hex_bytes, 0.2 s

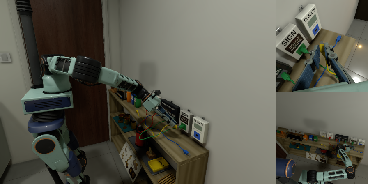R 187 386 735, 71 62 -34, -43 -1 -90, 14. Base. Camera 501, 0 28 96, 100 0 0

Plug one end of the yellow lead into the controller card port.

7676DE7429608066E2FF0800800800
